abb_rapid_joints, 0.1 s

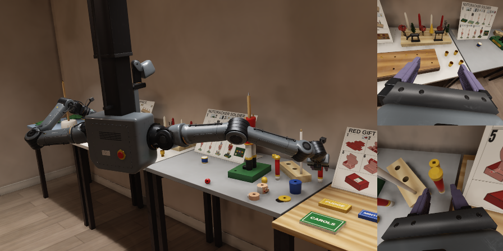R joints -6 103 -49 47 26 52 -65, 394 -860 872, 76 7 -64, 9 -100 0, 50. L joints 112 115 -79 121 -61 34 -101, 384 451 1046, 69 -55 -48, -62 -78 0, 94. Torso joints 229. Base. Camera -1369 -1187 1532, 84 49 -23, 49 -87 -7
T_ROB_R: MoveAbsJ [-5.9,102.5,-49.0,46.8,25.9,51.7,-64.9], vmax, fine, tool0;
T_ROB_R: g_MoveTo 50.4;
T_ROB_L: MoveAbsJ [111.7,114.8,-78.8,121.2,-61.1,34.3,-101.0], vmax, fine, tool0;
T_ROB_L: g_MoveTo 94.0;
Set_torso [228.9];
Set_base [0.0,0.0,0.0];

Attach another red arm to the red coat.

T_ROB_R: MoveAbsJ [-16.6,100.2,-33.8,45.3,17.9,51.5,-71.0], vmax, fine, tool0;
T_ROB_L: MoveAbsJ [111.7,114.8,-78.8,121.2,-61.2,34.3,-101.0], vmax, fine, tool0;
